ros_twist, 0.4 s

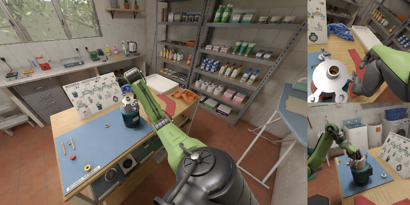R 591 -408 267, 8 5 -100, 55 -84 1, 13, tips 18 27 107, 17 66 108, 7 44 69, -10 40 63. Base. Head -47 38. Camera 109 -63 673, 54 -57 -62, -73 -69 0

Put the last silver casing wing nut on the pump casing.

twist: {linear: {x: 0.000, y: -0.001, z: 0.015}, angular: {x: 0.00, y: 0.00, z: 0.01}}
gripper: {position: 0.017}
thumb: {thumb_x: -0.002, thumb_y: -0.007, thumb_z: -0.002}
index: {index_x: 0.000, index_y: 0.007, index_z: 0.000}
middle: {middle_x: 0.000, middle_y: 0.000, middle_z: 0.007}
ring: {ring_x: 0.000, ring_y: -0.001, ring_z: 0.003}
cmd_vel: {linear: {x: 0.000, y: 0.000}, angular: {z: 0.000}}
head: {pan: 0.00, tilt: 0.00}
